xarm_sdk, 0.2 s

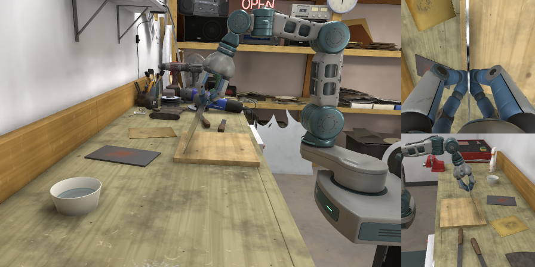R 545 -126 172, 35 0 -94, -66 71 -25, 2, tips 0 -10 154, 11 0 157, 0 12 154, -9 0 155. Camera 528 844 337, 3 -96 -28, -100 -4 4
arm.set_servo_cartesian([545.2, -126.0, 171.6, -165.1, 14.4, -133.1])
arm.set_gripper_position(12)
arm.move_thumb(0.0, -9.7, 154.3)
arm.move_index(10.8, 0.0, 156.8)
arm.move_middle(0.0, 11.7, 154.2)
arm.move_ring(-9.4, 0.0, 154.8)

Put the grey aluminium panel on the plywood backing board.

arm.set_servo_cartesian([521.4, -126.1, 162.7, -162.7, 16.6, -132.4])
arm.set_gripper_position(0)
arm.move_thumb(-1.0, 14.3, 136.4)
arm.move_index(-28.7, -3.0, 122.9)
arm.move_middle(-3.5, -16.3, 134.2)
arm.move_ring(27.6, -3.0, 120.9)
